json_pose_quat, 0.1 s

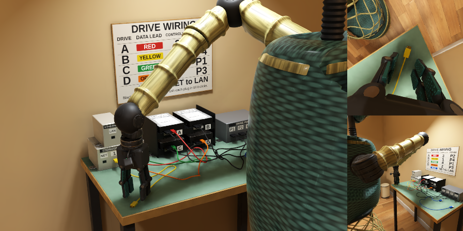R 525 222 36, 3 -4 -100, 80 60 0, 43. Base. Camera -493 692 619, 82 -49 -30, -52 -85 -3
{"arm": {"position": [0.525, 0.222, 0.036], "rotation": [0.023, 0.446, 0.895, -0.012], "gripper": 0.043}, "base": [0.000, 0.000, 0.000]}

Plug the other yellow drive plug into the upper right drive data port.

{"arm": {"position": [0.523, 0.220, 0.032], "rotation": [0.026, 0.452, 0.892, -0.013], "gripper": 0.020}}
